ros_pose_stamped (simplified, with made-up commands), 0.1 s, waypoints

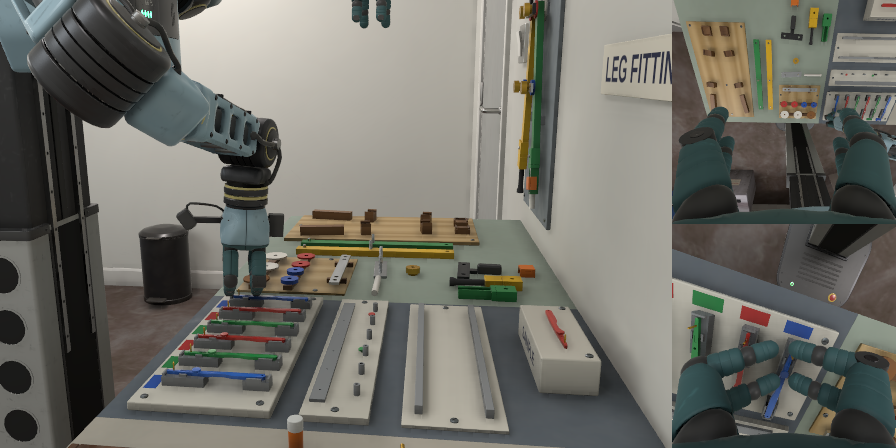R 270 -127 12, -8 -2 -100, -31 95 0, 8, tips 19 -12 110, 19 12 109, -19 12 109, -19 -12 109. L 434 125 409, 0 0 -100, 0 -100 0, 112, tips 19 66 131, 19 -66 131, -19 -66 131, -19 66 131. Base. Camera 515 -957 316, -13 97 -23, 99 13 -1
right_pose: {position: {x: 0.2701, y: -0.1267, z: 0.0122}, orientation: {x: 0.155, y: -0.987, z: 0.006, w: 0.039}}
right_gripper: {position: 0.0077}
right_thumb: {thumb_x: 0.0186, thumb_y: -0.0121, thumb_z: 0.1095}
right_index: {index_x: 0.0186, index_y: 0.0118, index_z: 0.1094}
right_middle: {middle_x: -0.0186, middle_y: 0.0119, middle_z: 0.1090}
right_ring: {ring_x: -0.0186, ring_y: -0.0117, ring_z: 0.1090}
left_pose: {position: {x: 0.4342, y: 0.1254, z: 0.4088}, orientation: {x: -1.000, y: 0.000, z: 0.001, w: 0.001}}
left_gripper: {position: 0.1117}
left_thumb: {thumb_x: 0.0186, thumb_y: 0.0661, thumb_z: 0.1310}
left_index: {index_x: 0.0186, index_y: -0.0661, index_z: 0.1310}
left_middle: {middle_x: -0.0186, middle_y: -0.0661, middle_z: 0.1310}
left_ring: {ring_x: -0.0186, ring_y: 0.0661, ring_z: 0.1310}
base: {forward: 0.0000, left: 0.0000, turn_left: 0.000}

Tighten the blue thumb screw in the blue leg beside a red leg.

right_pose: {position: {x: 0.2795, y: -0.1376, z: 0.0102}, orientation: {x: 0.515, y: -0.856, z: 0.022, w: 0.037}}
right_gripper: {position: 0.0000}
right_thumb: {thumb_x: 0.0186, thumb_y: -0.0071, thumb_z: 0.1095}
right_index: {index_x: 0.0186, index_y: 0.0068, index_z: 0.1094}
right_middle: {middle_x: -0.0186, middle_y: 0.0069, middle_z: 0.1090}
right_ring: {ring_x: -0.0186, ring_y: -0.0067, ring_z: 0.1090}
left_pose: {position: {x: 0.4343, y: 0.1248, z: 0.4089}, orientation: {x: -1.000, y: 0.000, z: 0.000, w: 0.001}}
base: {forward: 0.0001, left: 0.0000, turn_left: 0.000}
